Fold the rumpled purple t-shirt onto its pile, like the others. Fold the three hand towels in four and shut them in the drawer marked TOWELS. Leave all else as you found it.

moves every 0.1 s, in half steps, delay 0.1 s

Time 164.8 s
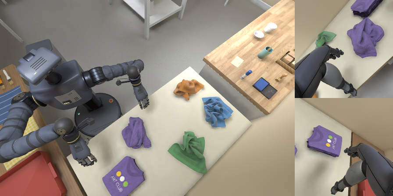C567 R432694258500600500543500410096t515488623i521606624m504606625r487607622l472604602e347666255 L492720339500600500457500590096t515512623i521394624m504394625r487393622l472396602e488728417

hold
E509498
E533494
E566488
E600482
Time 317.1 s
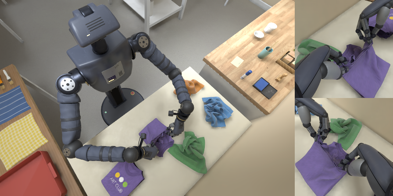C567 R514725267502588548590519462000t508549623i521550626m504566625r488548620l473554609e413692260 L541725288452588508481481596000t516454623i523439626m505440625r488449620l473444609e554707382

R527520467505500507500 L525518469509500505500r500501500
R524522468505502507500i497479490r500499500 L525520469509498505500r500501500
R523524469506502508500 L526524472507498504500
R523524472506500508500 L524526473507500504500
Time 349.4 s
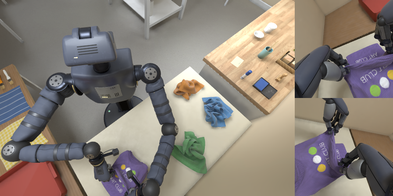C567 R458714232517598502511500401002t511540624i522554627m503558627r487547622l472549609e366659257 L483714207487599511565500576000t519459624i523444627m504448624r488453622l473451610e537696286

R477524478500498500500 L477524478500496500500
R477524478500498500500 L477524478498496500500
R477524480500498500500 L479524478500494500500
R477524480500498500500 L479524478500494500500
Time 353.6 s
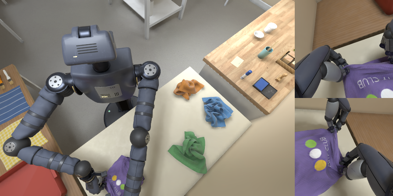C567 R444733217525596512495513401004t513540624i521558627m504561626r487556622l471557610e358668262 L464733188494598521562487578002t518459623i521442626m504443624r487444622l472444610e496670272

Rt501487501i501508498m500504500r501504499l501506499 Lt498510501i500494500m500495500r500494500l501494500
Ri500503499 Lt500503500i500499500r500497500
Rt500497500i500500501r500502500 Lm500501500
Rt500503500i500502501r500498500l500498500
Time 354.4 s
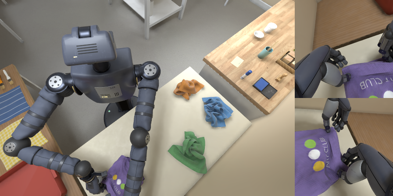C567 R444734217525596512495514401016t516534623i521567625m504565625r488565622l472566609e358668262 L464733188494598521562487578025t515473624i521433625m504434625r487433622l472431610e496670272

Rt500501500i500499500r500497500l500498500
Rt499497501r500497500l500497500
Rt499496501i500501500m500499500
R498494500t499495502i500501501m500500501 L500492498498500502500e518526499
R498484498500498500500t499496502i500502501 L500484500495496503500e550564506
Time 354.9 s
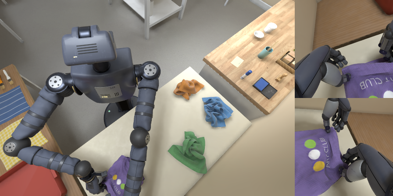C567 R444734217525596512495513401009t516539622i521564624m504562624r488561622l472563609e358668262 L464733188494598521562487578025t515473624i521433625m504434625r487433622l472431610e496670272

R501478496498496502500t500496501r500499500 L503480505495494503500e557566512
R501474494496494501500r500498500l500498500 L505474507493494505500e555548511
R493462491496490501500 L505456507488490508500e567540513
R482452489494484501500t500495501i500498500m500502500r500502500l500501500 L507446517487484508500e580538518
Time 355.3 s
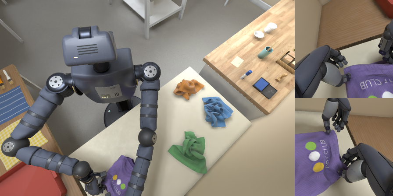C567 R444730216524596511498512401015t515535623i521566625m504563625r488560622l472562609e357666262 L464728188491598517559492580025t515473624i521433625m504434625r487433622l472431610e507682274

R473452489491480503500t500493501i500501500m500504500r500508500l501508500 L511448530489484506500e578532521
R467458490491478503500i500501500 L517452541491484505500
R465466492493478503500 L523456546493484503500
R463472494493478503500l500501500 L524462549494486501500
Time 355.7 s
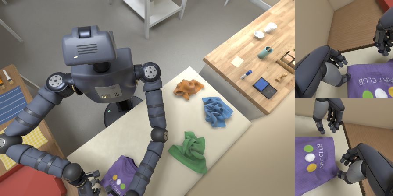C567 R439720213521597509512506401022t515529624i521566625m504566625r488566622l473568609e351661265 L467717193486599507549501587025t515473624i521433625m504434625r487433622l472431610e524689278

R464474496493478503500 L526468549494486501500
R468476497493480503500 L530470550493486503500
R472476499493480503500 L534474550494488501500
R473478502493480503500 L536478551494488499500
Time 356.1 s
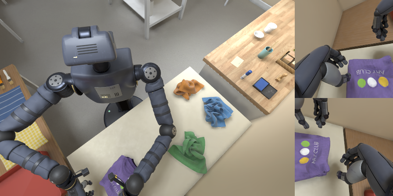C567 R431714212518598507527502404024t515527624i521566625m504566625r488567622l473569609e344658270 L472710204484599499539507592025t515473624i521433625m504434625r487433622l472431610e536695285

R476480500493482503500 L536482551496490499500
R477482502496484501500 L536482551498492500500
R479482503496486501500 L536484549500494500500
R479482503494486501500 L538486549498494498500
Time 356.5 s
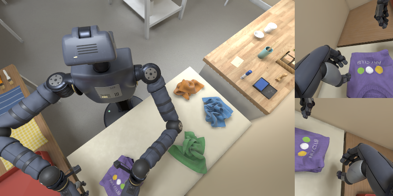C567 R425710212515599505540498409024t515527624i521566625m504566625r488567622l473569609e339657274 L480706215485599494532510594025t515473624i521433625m504434625r487433622l472431610e545698292

R481484503496486501500 L540488549498492498500
R481486505496486501500 L543488548498492498500
R483488505496486501500 L543490548498494498500
R485488506496488501500 L543490548498494500500
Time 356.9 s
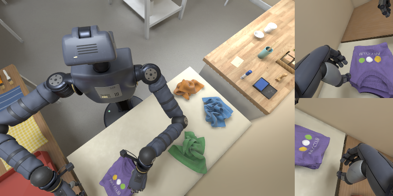C567 R421706213513599502550495413024t515527624i521566625m504566625r488567622l473569609e336656278 L489703225486599492526512596025t515473624i521433625m504434625r487433622l472431610e554699299

R487490506496488501500 L543492548498494500500
R489492506496488501500 L543494546498494498500
R491494507496488501500 L540496541500494498500
R491496505496490499500 L535498534500494498500
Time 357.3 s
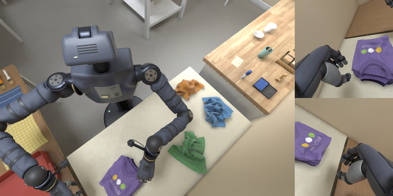C567 R418704214512599500558493419024t515527624i521566625m504566625r488567622l473569609e333656281 L499701235488599489522514597025t515473624i521433625m504434625r487433622l472431610e563700308

R493500503498492500500 L526500527
R497500504 L517500519500498500500
R500500502500498500500 L509500508
hold
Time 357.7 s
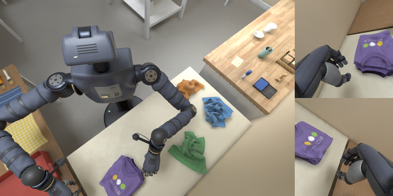C567 R417704215512599499563492422024t515527624i521566625m504566625r488567622l473569609e332656283 L505701241489599488519514597025t515473624i521433625m504434625r487433622l472431610e568699315

L500500500
hold
Rt501500500i500502501
Rt520505500i501512502m500508502r500502500
Rt542527490i502541496m499528505r499512502l498507500
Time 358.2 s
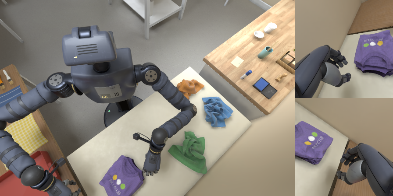C567 R417704215512599499563492423024t516527624i521567625m504566625r488567622l473569609e332656283 L505701242489599488519514597025t515473624i521433625m504434625r487433622l472431610e568699315

Rt548546474i504562481m500559496r497541499l493523497
Rt529558459i504558472m500570479r495566483l490539489
Rt497553458i503531480m501549478r496560474l491542479
Rt487533473i501511491l495526482
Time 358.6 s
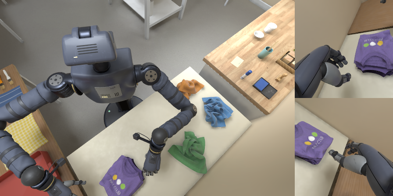C567 R417704215512599499563492423041t570571600i525629610m504626623r485610621l466593606e332656283 L505701242489599488519514597025t515473624i521433625m504434625r487433622l472431610e568699315

Ri501506494m500510490l498513488
Rt495505497m500507493r500503496l499506494
R504500501
R518504501496500499500t498500501m500502498e507492493
